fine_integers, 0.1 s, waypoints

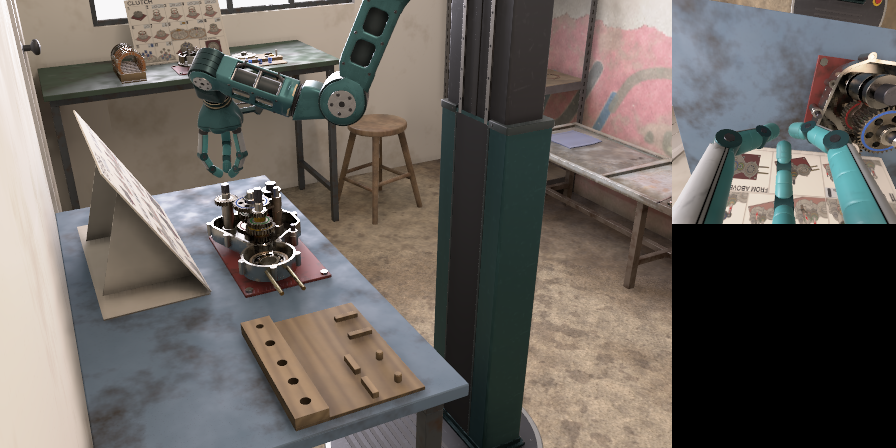R 381 -257 930, 0 0 -100, 39 92 0, 14, tips 0 -15 152, 13 8 153, -13 8 152. Base. Camera 714 1111 1451, -36 -83 -43, -91 41 -3
38083,-25674,92962,-6304,-30762,73,1398,0,-1534,15226,1344,776,15301,-1300,751,15195,0,0,0

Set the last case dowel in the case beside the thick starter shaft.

done
